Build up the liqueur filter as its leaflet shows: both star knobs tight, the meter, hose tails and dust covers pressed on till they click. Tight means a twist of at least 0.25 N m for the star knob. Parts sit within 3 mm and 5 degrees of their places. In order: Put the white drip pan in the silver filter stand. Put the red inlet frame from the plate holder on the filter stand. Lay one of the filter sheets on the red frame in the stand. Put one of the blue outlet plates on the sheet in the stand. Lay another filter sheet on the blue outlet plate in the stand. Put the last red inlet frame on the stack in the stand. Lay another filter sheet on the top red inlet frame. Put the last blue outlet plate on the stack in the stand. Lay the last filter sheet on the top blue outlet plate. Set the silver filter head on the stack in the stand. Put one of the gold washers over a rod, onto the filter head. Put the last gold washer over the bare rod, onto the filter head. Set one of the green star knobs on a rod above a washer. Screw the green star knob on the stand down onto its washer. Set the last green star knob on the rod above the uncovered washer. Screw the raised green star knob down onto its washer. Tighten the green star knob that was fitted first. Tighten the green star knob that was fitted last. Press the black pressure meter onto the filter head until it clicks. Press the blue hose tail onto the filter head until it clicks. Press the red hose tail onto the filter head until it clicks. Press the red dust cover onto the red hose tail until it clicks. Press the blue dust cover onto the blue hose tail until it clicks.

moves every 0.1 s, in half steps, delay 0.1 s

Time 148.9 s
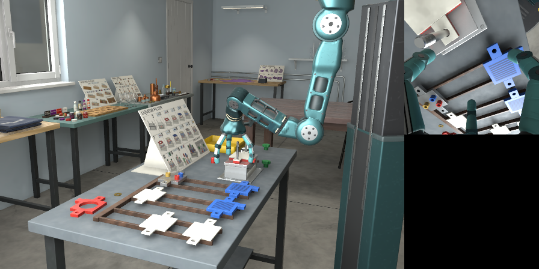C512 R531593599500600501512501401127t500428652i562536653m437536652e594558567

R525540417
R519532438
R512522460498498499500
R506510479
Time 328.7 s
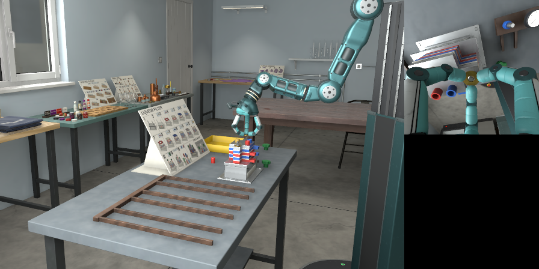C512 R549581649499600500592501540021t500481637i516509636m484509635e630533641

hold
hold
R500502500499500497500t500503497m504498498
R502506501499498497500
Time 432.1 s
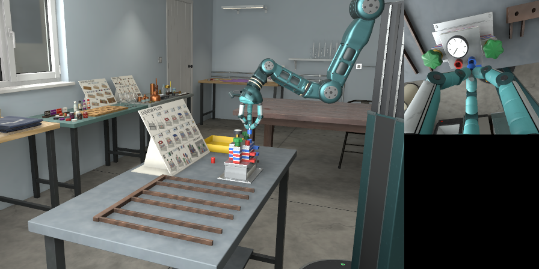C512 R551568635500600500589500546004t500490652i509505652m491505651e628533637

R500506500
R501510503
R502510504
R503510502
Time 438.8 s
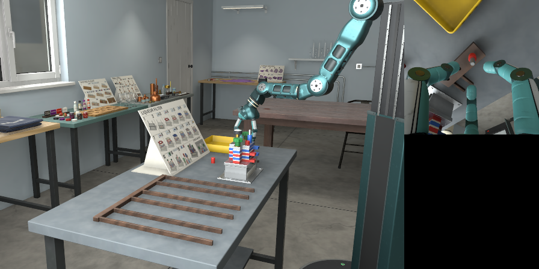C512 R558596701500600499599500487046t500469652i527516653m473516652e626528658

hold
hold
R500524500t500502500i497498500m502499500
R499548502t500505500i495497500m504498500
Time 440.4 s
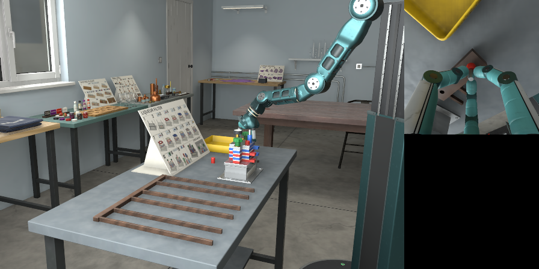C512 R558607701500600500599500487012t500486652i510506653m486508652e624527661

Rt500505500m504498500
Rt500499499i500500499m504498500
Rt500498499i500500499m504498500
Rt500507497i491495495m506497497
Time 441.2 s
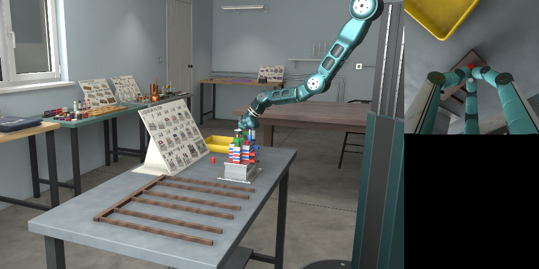C512 R558607701500600500599500487004t500489652i508504652m490506652e624527661

hold
hold
R500484500
R501468498
R507458485500496500500
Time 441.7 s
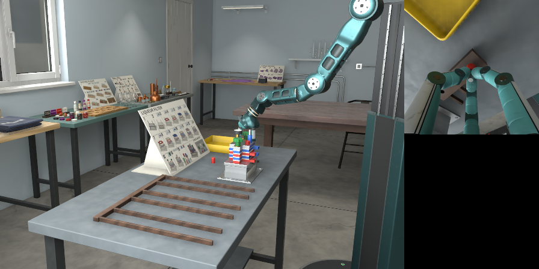C512 R558605702500600500599500487004t500489652i508504652m490506652e625527660

R515456467500488500500
R530452439501478498500t500520488i475487482m522487484
R542448415500470500500t500522486i473485479m525486481
R551446400498466499500t500525484i470484476m527484478
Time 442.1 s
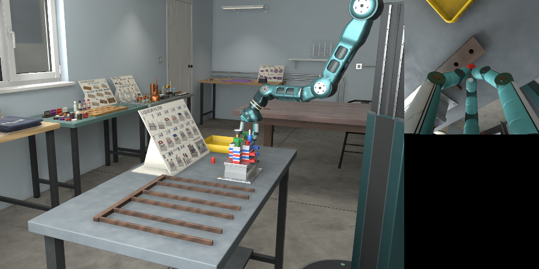C512 R562595692500600501600500498004t500489652i508504652m490506652e635533650

R554444395498464499500t500526483i469483474m529484476
R552442394498464499500i469484474
R552442394498462499500i469484475
R549442394498462499500i469484475m528484477
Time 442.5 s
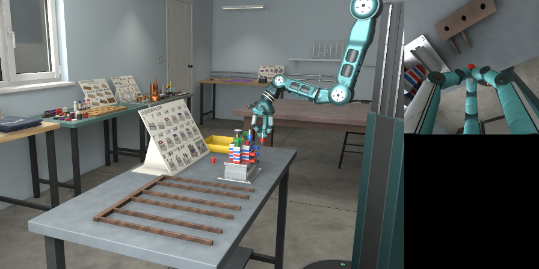C512 R572585673499600501598500521004t500490652i507504652m490506652e645536642

R542444392499462497500i469484475
R516446388499460497500i469484475
R484452390497458498500i469484475
R440466406497462498500i469484474
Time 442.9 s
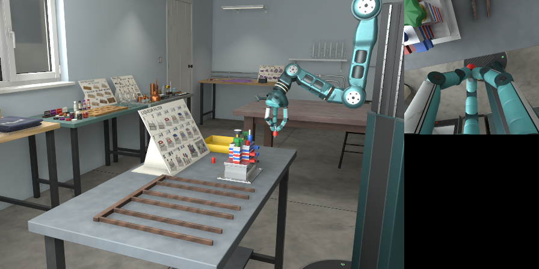C512 R580571647500600501586500551004t500490652i507504652m490506652e652537636

R403482425498468499500i469484474
R381492442498472499500t499526483i469485474
R381498454497476501500t499526483i469485474
R401502464497484501500t499526483i469485475
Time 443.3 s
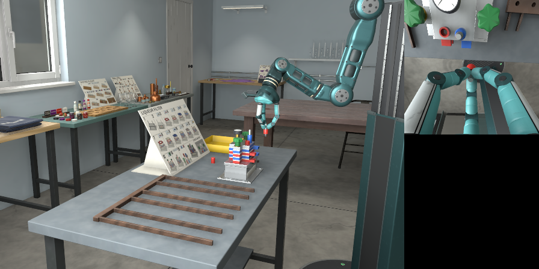C512 R560568633501600501573499569004t500490652i507504652m490506652e631534637

R429506474497488501500t499526483i469485475
R462504486t499526483i469485475
Rt499526483i468485474
Rt499524485i471487478m525486480
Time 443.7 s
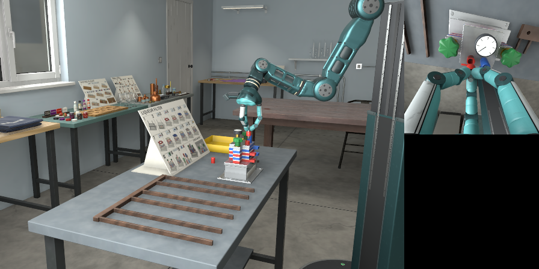C512 R548569628501600500567499574004t500490652i507504652m490506652e622530637

R500500500t499519489i476490484m520489486
Rt499519489i476490484
R497504501t499519489i476490484
R497508501t499519489i476490484
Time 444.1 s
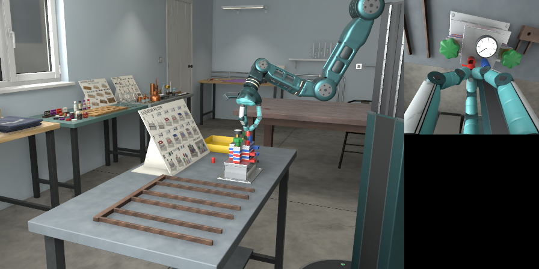C512 R548569628501600500568500574004t500489652i507504652m490506652e622530637

R499510502t499519489i475491484
R500512500500498500500t499520488i475491483
R500512500t499520488i475491483
R500510500t499520488i475491483
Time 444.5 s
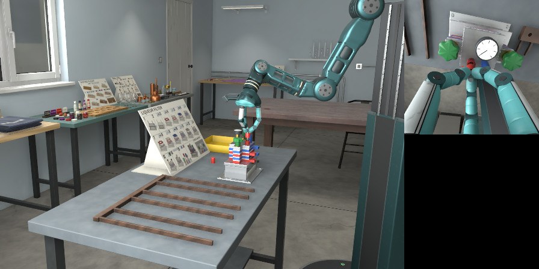C512 R548571628501600500567500574004t500489652i507504652m490506652e623530637

R500510500t499520488i475491483
R500510500t499520488i475491483
R500510500t499520488i475491483
R500510500t499519488i475491483
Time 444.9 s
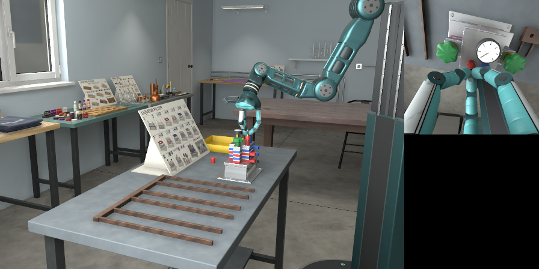C512 R548573628501600500567500574004t500489652i507504652m490506652e623531637

R500512500t499519489i475491484
R500512500t499521488i474490483m522488485
Rt499523486i471489479m525486482
R500510500500500500500t499525484i469487476m527485479
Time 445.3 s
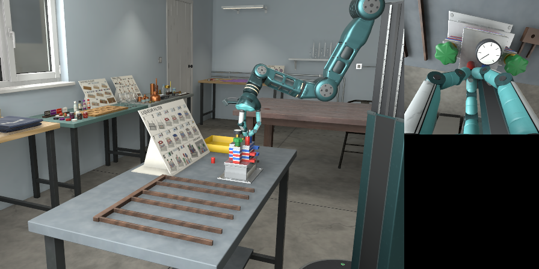C512 R548574629500600500567500574004t500490652i507504652m490506652e623531637

Rt499526483i468487475m529484477
Rt499526483i468487475
Rt499526483i468487475m528484478
R498506499t499526483i468487475
R498504499t499526483i468487475
R498500499t499526483i468487475m529484477
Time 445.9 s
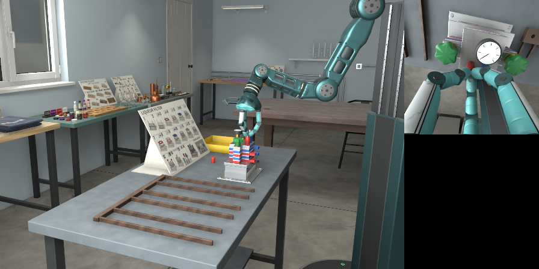C512 R548574629500600500567500574004t500490652i507504652m490506652e624531637

R498498499t499525483i468487475
R498498499t499526483i468487475
Rt499523485i470489478m526485480
Rt499525483i468488475m529484477
Rt499526483i468488475
Rt498526483i468488475
Rt498525483i468488475
Rt499520488i475489483m523487484
Rt500507497i491497496m508495496
Rt500499500i501500500m499500500
Rt500499500
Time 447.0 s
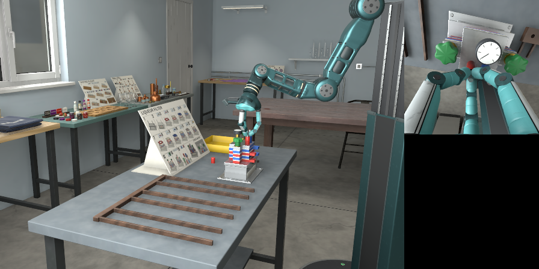C512 R548574629500600500567500574005t500489652i508504653m490506652e624531637

Rt500498499i501501499m499501499
Rt500498499i501501499m499501499
Rt500496499i505503499m497502499
Rt500496500i506503500m496502500
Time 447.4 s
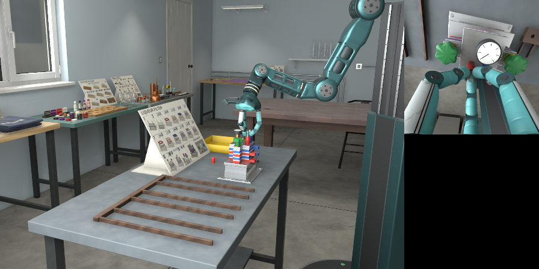C512 R547574628500600500567500574011t500486652i510506652m487508652e623531637

hold
Rt500499501m499501501
R502500501i501500500m501499500
Rm501499500
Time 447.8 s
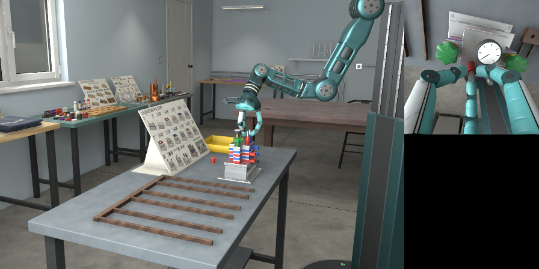C512 R548574628500600500567500574019t500483652i515509652m484509652e623531637

R500498500
R500484500
R500472500
R500468500
R500470500
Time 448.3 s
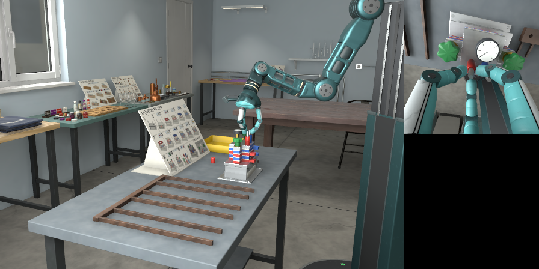C512 R548570628500600500567500574018t500483653i515509652m485509652e622530637

R500482500
R500494500
hold
hold
R500480500t500494500i505503500m495503500
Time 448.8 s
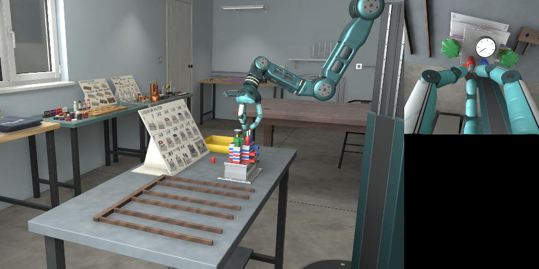C512 R547567629500600500567500574018t500483653i515509652m485509652e622530637

R500464500t500488500i510506500m491505500
R500472500t500484500i514508500m486508500
Rt500487500i512507500m488507500
hold
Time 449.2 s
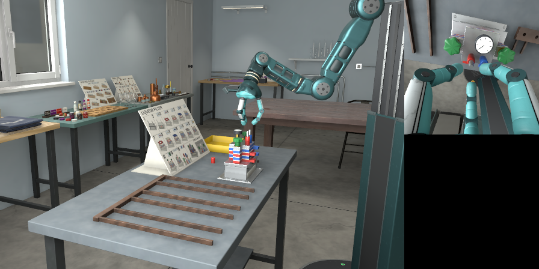C512 R548562629500600500567500574037t500472653i523513652m477513652e620529637

hold
hold
B503500494
R500498500 B509500484
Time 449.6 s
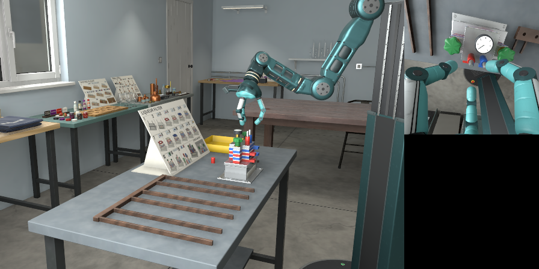C512 R548562629500600500567500574054t500465653i531518652m469518652e620529637

B516500471
R495502501 B521499459
B527499448
B532498440
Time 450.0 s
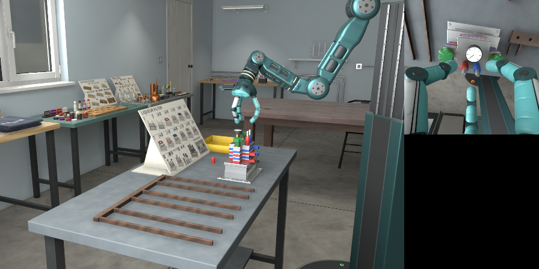C512 R540562638500600500573500568054t500465653i531518652m469518652e612529641

B537498432
B540497425
R499500502 B542496420
R499502504500502500500 B544496417
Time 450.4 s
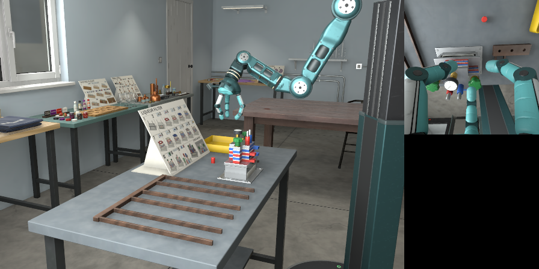C512 R527562662500600500585500552054t500465653i531518652m469518652e597529652

B545496419
B545496420
B543496422
B540496427
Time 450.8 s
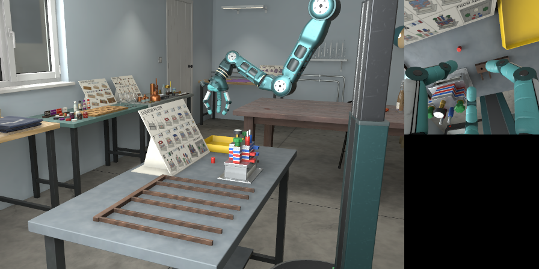C512 R518562695500600500596500529054t500465653i531518652m469518652e584529667

R502498500 B537497434
B534497442
R502498498 B529498450
B523498460
